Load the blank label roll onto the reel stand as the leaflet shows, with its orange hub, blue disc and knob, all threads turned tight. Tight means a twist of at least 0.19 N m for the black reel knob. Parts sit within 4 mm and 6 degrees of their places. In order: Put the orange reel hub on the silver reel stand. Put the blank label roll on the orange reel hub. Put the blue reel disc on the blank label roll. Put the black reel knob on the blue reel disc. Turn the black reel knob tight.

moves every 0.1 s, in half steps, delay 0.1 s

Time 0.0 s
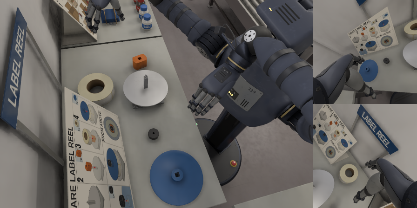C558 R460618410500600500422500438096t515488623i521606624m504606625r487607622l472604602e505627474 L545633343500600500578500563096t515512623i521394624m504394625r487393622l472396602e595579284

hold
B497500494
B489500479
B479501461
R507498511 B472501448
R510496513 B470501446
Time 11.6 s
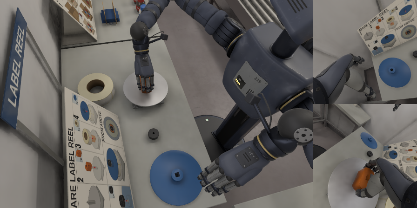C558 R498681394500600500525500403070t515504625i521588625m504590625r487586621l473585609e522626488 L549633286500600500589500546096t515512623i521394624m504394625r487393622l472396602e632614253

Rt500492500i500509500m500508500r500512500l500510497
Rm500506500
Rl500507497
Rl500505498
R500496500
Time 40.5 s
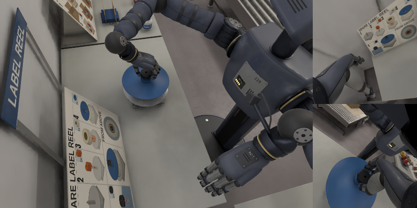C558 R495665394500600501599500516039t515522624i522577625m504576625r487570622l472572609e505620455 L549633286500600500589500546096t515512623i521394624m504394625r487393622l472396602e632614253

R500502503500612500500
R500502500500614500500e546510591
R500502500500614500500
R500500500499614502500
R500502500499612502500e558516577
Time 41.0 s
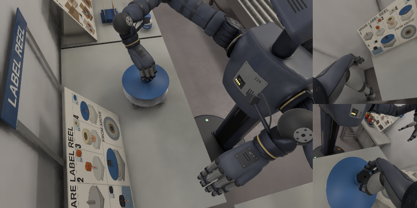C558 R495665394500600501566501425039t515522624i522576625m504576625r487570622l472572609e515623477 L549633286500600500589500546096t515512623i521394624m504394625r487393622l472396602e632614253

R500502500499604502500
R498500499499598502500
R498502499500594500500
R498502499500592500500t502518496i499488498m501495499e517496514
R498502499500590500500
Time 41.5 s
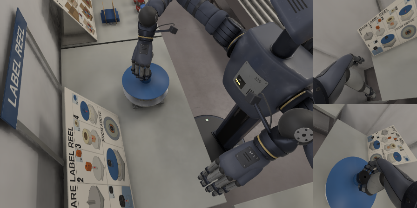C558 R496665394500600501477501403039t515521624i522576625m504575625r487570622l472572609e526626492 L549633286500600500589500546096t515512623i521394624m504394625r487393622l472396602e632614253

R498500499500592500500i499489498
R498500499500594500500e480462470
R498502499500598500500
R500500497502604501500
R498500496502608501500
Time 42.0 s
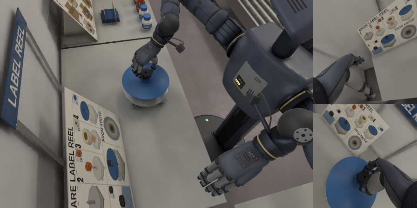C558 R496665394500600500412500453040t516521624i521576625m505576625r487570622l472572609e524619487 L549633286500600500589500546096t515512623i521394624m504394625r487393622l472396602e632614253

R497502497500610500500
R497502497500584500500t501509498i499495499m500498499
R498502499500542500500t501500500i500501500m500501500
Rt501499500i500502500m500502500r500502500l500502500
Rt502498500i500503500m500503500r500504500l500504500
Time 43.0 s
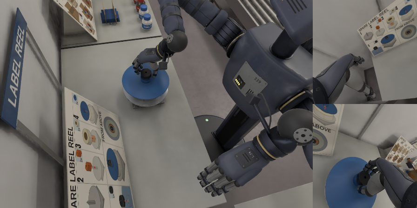C558 R496666394500600501404500529052t515513624i521581625m504581625r487579622l472581609e514607466 L549633286500600500589500546096t515512623i521394624m504394625r487393622l472396602e632614253

R500500503498406499500t500501500
R502498504500392500500
R502500504500392500500
R499500502497398500500e544558566
R497498500497404500500
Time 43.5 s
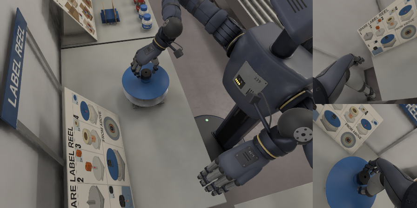C558 R496666394501600502412501453052t515513624i521581625m504580625r487581622l472583609e522620486 L549633287500600500589500546096t515512623i521394624m504394625r487393622l472396602e632614253

R499498502497408500500
R499500502497410500500
R497500500498410499500
R497500500498408499500
R498500499500406500500e466508469
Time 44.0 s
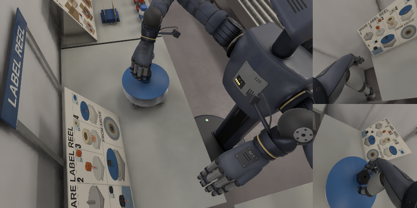C558 R496666394500600501477501403052t515513624i521581625m504580625r487581622l472583609e526627492 L549633286500600500589500546096t515512623i521394624m504394625r487393622l472396602e632614253

R498500499500400500500
R498500499498392499500
R498498499498388499500
R498500499500386500500e444488414
R498500499500386500500e451480409
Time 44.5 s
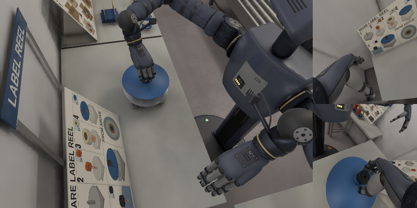C558 R495665394500600500573500432052t515513624i521581625m504580625r487581622l472583609e511626473 L549633286500600500589500546096t515512623i521394624m504394625r487393622l472396602e632614253

R498500499502388501500t500503500i500497500m500497500r500497500l500497500e458478407
R500500497502388501500t500506500m500499500
R500500497502392501500t500502500m500498500e475480418
R500500500502424501500t500504500i499500500m500495500r500495500l500495500e488472446
R499500502503464503500t500504500i500501500r500495500l500495500
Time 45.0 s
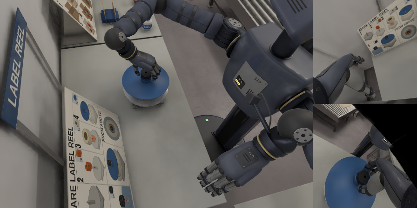C558 R495666394501600499599499517046t515517624i521578625m504578625r487578622l472580609e504623455 L549633286500600500589500546096t515512623i521394624m504394625r487393622l472396602e632614253

R499500504502492501500m500495500r500495500l500495500e501486493
R497500503502510501500t500503500i500498500m500499500e505486504
R497500503502548501500t501517496i500490499m500496499
R500502503502588501500t503530491i499483497m500491497
R499502504500608500500t504533489i499482497m500489497
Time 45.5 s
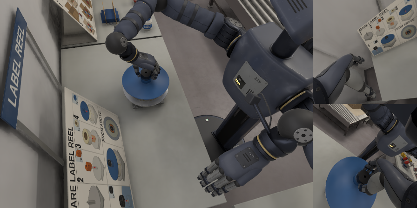C558 R495665394500600500598500518041t515521624i521578625m504576626r487572622l472574609e505619455 L549633286500600500589500546096t515512623i521394624m504394625r487393622l472396602e632614253

R502500504500612500500t504531490i499481496m500488497r500499500l500499500e538514592
R503500503499614502500t503528491i500482496r500497500l500498500
R503500503499614502500t503525492i500484497m501489497e553510592
R502500501499614502500t503522494i500486498m501490498
R502500501500614500500t503520495i499488498m500491498
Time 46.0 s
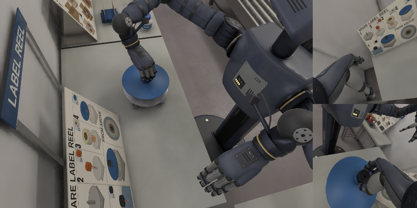C558 R495666394500600501568501427038t514522624i521577625m504575625r487570622l472572609e514623477 L549633286500600500589500546096t515512623i521394624m504394625r487393622l472396602e632614253

R503500500497608500500t503518495i499489498m500492498
R503500500499600502500t502517496i499490498e544508547
R503500500499594502500t502516497i500490499
R503500497500590500500t502518496
R501500498500590500500t502520495i499489498
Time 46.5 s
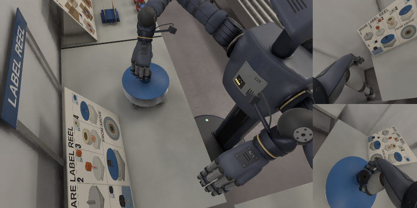C558 R496666394500600501479501402039t515521624i521577625m504575625r487569622l472572609e526626492 L549633286500600500589500546096t515512623i521394624m504394625r487393622l472396602e632614253

R501500498500592500500i499490498
R503500497502594501500t503519495e481460473
R501500496502596501500
R501498496500600500500t503520495e463426432
R500498497500604500500t503521495i500489498
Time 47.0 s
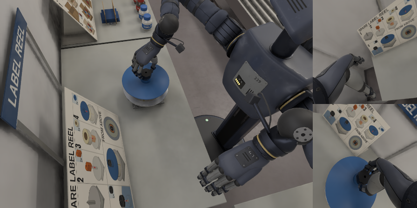C558 R496666394500600500413500451039t515521624i521576625m504574625r487569622l472572609e524619487 L549633286500600500589500546096t515512623i521394624m504394625r487393622l472396602e632614253

R498500496502608501500e458420391
R498498496503590500500t501512498i500494499m500496499
R498498496503550500500t500501500i499500500m500499500
R498500499t501499500i500502500m500501500r500502500l500502500
Rt502498500i500503500m500503500r500503500l500503500
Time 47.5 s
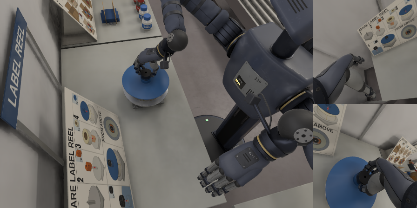C558 R496666394500600500404500527040t513520624i521576625m504575625r487569622l472572609e515604467 L549633286500600500589500546096t515512623i521394624m504394625r487393622l472396602e632614253

Rt502497500i500504500m500504500r500505500l500505500
Rt501495500i500504500m500504500r500508500l500508500
Rt501495500i500501500r500509500l500507500
R500500500500490500500l500505500
R502500501500450500500t500499500
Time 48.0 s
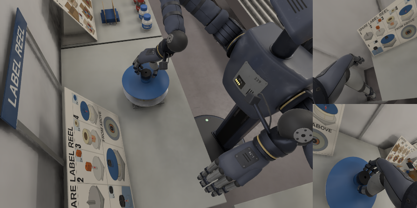C558 R496666393500600500404500528051t515514624i521581625m504580625r487578622l472581609e515603466 L549633286500600500589500546096t515512623i521394624m504394625r487393622l472396602e632614253

R500500503500412500500e532552592
R500500506498394499500
R500500506498392499500l501500500
R500500503499398502500
R500500500499402502500e534548550
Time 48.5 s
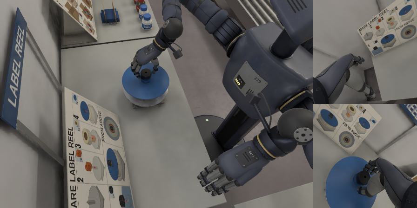C558 R496666394501600501410501457052t515513624i521580625m504580625r487581622l472583609e523617486 L549633287500600500589500546096t515512623i521394624m504394625r487393622l472396602e632614253

R498498499498406499500
R497498500498408499500
R499500502497408500500
R497500500497406500500e479514482
R497500500498404499500
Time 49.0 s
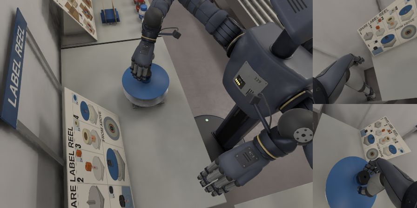C558 R496666394500600501474501403052t515513624i521580625m504580625r487581622l473583609e527625492 L549633286500600500589500546096t515512623i521394624m504394625r487393622l472396602e632614253

R498500499501398498500
R498500499500392500500
R498500499498388499500
R498500499498388499500
R498500499500388500500e450486411
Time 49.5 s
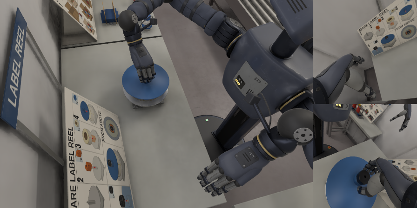C558 R495666394500600500564500423052t515513624i521580625m504580625r487581622l473583609e515625479 L549633286500600500589500546096t515512623i521394624m504394625r487393622l472396602e632614253

R500500497502386501500t500503500i500497500m500497500r500497500l500498500e457478406
R500500497502386501500t500505500i500498500m500498500l500497500
R498500499502390501500t500502500r500498500l500499500e473486417
R500502500503422500500t500504500i500499500m500495500r500495500l500496500
R499500502503462503500t500504500i500500501r500495500l500496500
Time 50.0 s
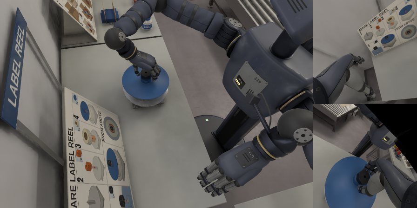C558 R495666394501600499599499515047t515516624i521579625m504578625r487579622l473580609e504622456 L549633286500600500589500546096t515512623i521394624m504394625r487393622l472396602e632614253

Rt500504500m500495500r500495500l500496500
R500500503502506501500t500501500m500499500r500496500l500495500
R499500502502544501500t501512498i500492499m501496499
R497500503500584500500t503526493i500485497m501492497e518502557
R499500504500606500500t504533490i500482496m501489497
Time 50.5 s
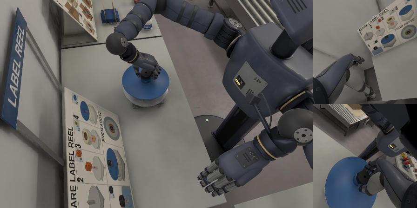C558 R495666393500600501598500519041t514520624i521578626m504575626r487572622l473574609e504622454 L549633286500600500589500546096t515512623i521394624m504394625r487393622l472396602e632614253

R500500506500614500500t504528491i499484496m500490497
R502498504499614502500t504527492i499484497m500488497r500498500l500498500e545508593
R502498504499614502500t504524493i499485497m500489497
R503498503500614500500t504522495i500486498
R503498503500614500500t504519495i500488498m501491498e558512577
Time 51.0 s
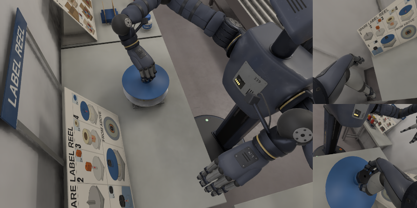C558 R495666394500600501569501428038t514522624i521577625m503575625r487570622l473571609e514624477 L549633286500600500589500546096t515512623i521394624m504394625r487393622l472396602e632614253

R504498501499610502500t503517496i499489498
R504498501499602502500t503516496i499490498m500492498
R506498500499598502500t502515497
R504498498499594502500
R504498498499592502500t503517496e509488505
